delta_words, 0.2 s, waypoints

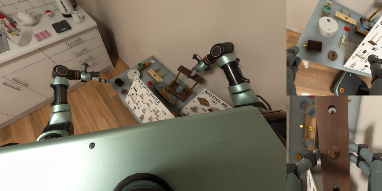R 344 556 434, -16 97 15, 67 0 74, 48, tips 0 -32 145, 12 33 147, -12 33 146. L -299 576 417, 65 67 37, 69 -31 -65, 126, tips 0 75 145, 12 -74 147, -12 -74 147. Base. Camera 828, 0 90 43, 100 0 0

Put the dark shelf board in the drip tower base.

R left 1 down 6 close 15t500526491i500477494m500478495 L right 0 tipaway 0 B500500500
